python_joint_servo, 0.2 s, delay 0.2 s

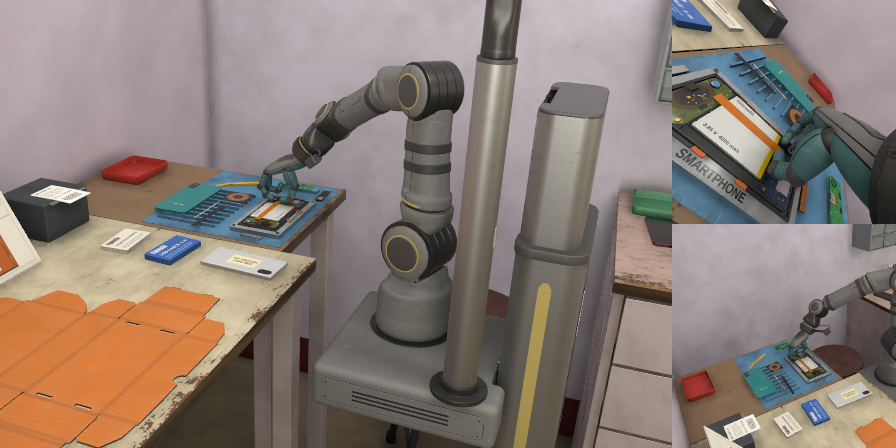R joints 17 -5 -21 124 42 37 -68, 408 -170 16, 5 4 -100, 100 1 5, 4, tips 15 27 91, 15 52 92, 5 37 62. Torso joints 340. Base. Camera -214 1134 581, 32 -86 -39, -93 -36 3
arm.servo_j([0.296, -0.080, -0.374, 2.162, 0.733, 0.639, -1.179])
arm.gripper.move(0.004)
arm.move_thumb(0.015, 0.027, 0.091)
arm.move_index(0.015, 0.052, 0.092)
arm.move_middle(0.005, 0.037, 0.062)
torso.move(0.340)
base.move(0.000, 0.000, 0.000)

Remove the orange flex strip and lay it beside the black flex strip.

arm.servo_j([0.298, -0.072, -0.378, 2.168, 0.740, 0.636, -1.192])
arm.move_index(0.015, 0.050, 0.092)
arm.move_middle(0.005, 0.037, 0.063)
